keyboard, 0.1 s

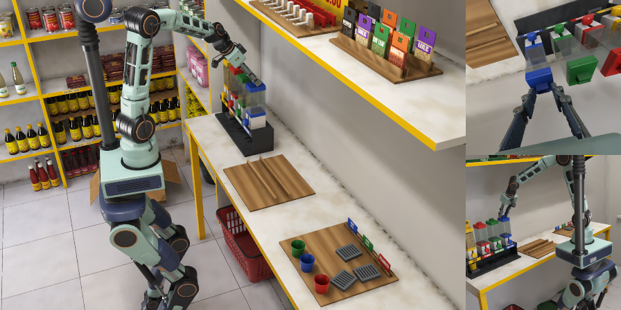R 60 887 1889, 56 80 21, -35 0 94, 39. Base. Camera 1226, -2 56 83, 100 3 0

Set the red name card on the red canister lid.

> a3 r6 s1
